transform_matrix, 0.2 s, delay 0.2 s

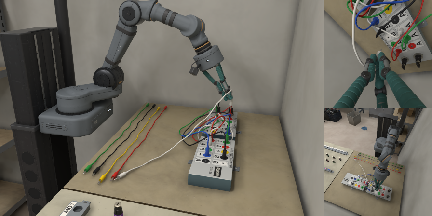R 663 110 982, 51 1 -86, -86 -3 -51, 8. Base. Camera 670 -971 1340, -23 90 -36, 97 25 1
matrix: 0.032 -0.859 0.510 0.663 -0.999 -0.034 0.006 0.110 0.012 -0.510 -0.860 0.982; gripper: 0.008
base: 0.000 0.000 0.000

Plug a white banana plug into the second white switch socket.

matrix: 0.031 -0.860 0.510 0.662 -0.999 -0.033 0.006 0.109 0.012 -0.510 -0.860 0.976; gripper: 0.000
